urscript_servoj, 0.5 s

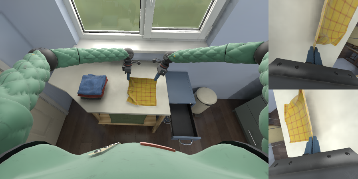R joints 77 40 -114 87 -65 55 128, 726 -181 861, -30 39 -87, 94 -3 -34, 2. L joints 68 25 -98 81 89 -81 -35, 735 46 862, -34 1 -94, -94 3 34, 2. Torso joints 893. Base. Head 0 57. Camera 139 -3 1637, 53 0 -85, 0 -100 0
servoj([1.3380, 0.7001, -1.9881, 1.5156, -1.1382, 0.9578, 2.2293]) # right
rq_move(251) # right
servoj([1.1858, 0.4335, -1.7162, 1.4183, 1.5467, -1.4062, -0.6149]) # left
rq_move(250) # left
set_torso([0.893])
set_base([0.000, 0.000, 0.0000])
set_head([-0.0017, 1.0007])

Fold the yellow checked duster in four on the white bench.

servoj([1.3364, 0.6641, -1.9773, 1.4416, -1.1103, 1.0091, 2.2070]) # right
rq_move(255) # right
servoj([1.2020, 0.3750, -1.7371, 1.3286, 1.5452, -1.4756, -0.6429]) # left
rq_move(255) # left
set_base([0.000, 0.000, 0.0001])
set_head([0.0000, 1.0002])
